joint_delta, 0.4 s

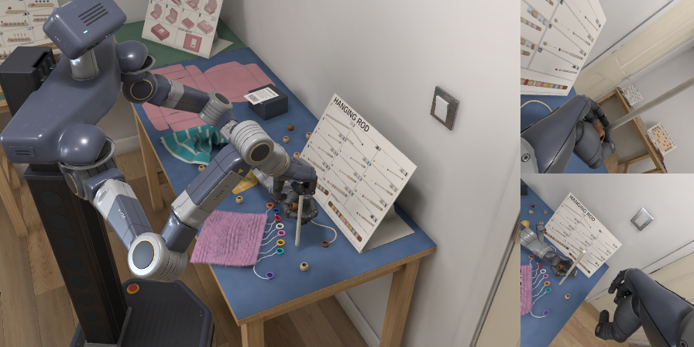R joints 45 86 -47 81 82 -95 -7, 549 -230 1122, 0 -1 -100, 79 62 -1, 20, tips 17 22 106, 17 71 108, 6 43 74, -10 41 66, -21 39 59. L joints 31 53 -98 70 27 18 123, 567 -87 912, -5 -100 3, -99 5 10, 0, tips 17 -35 106, 19 -54 108, 6 -45 63, -10 -43 56, -22 -42 51. Torso joints 542. Base. Camera 560 -1169 1953, -7 77 -63, 100 7 -2

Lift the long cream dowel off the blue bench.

R500500500500500500500501t500500500i500500500m500500500r500500500l500500500 L567553430501494571552500t502487494i504515489m500500501r500500500l500500500 B500500500
